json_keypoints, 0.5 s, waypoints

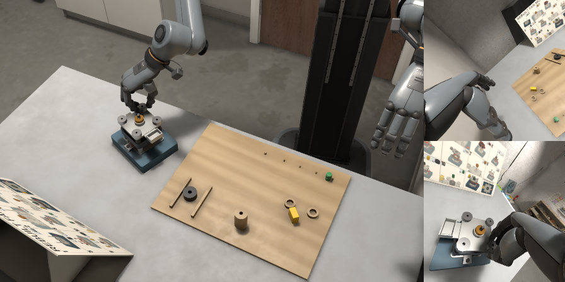R 378 -536 119, 0 0 -100, 41 -91 0, 16, tips 16 29 123, 25 62 124, 6 61 124, -13 41 59. L 521 60 316, 0 0 -100, -93 36 0, 96, tips 17 13 122, 29 -106 123, 6 -107 125, -18 -107 121. Base. Camera 1204 -132 1038, -62 -16 -77, -21 98 -3
{"right": {"points": [378.7, -536.5, 238.8, 371.0, -519.5, 118.9, 385.8, -552.7, 118.8], "thumb": [16.3, 28.6, 123.5], "index": [24.9, 62.0, 124.3], "middle": [5.6, 60.8, 124.0], "ring": [-13.3, 40.6, 58.5]}, "left": {"points": [520.7, 60.5, 435.9, 466.9, 81.6, 315.8, 574.9, 39.3, 316.0], "thumb": [16.9, 12.6, 122.0], "index": [29.1, -106.0, 123.5], "middle": [5.6, -106.9, 124.6], "ring": [-18.0, -107.0, 121.0]}, "base": [0.0, 0.0, 0.000]}

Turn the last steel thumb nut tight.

{"right": {"points": [379.1, -535.3, 238.6, 380.3, -524.9, 118.6, 375.5, -545.9, 118.7], "thumb": [17.0, 35.3, 122.2], "index": [24.9, 59.5, 123.3], "middle": [5.6, 58.3, 122.9], "ring": [-13.4, 42.1, 56.8]}, "left": {"points": [521.0, 60.3, 435.7, 467.2, 81.2, 315.6, 575.3, 39.0, 315.8]}, "base": [0.0, 0.0, -0.001]}
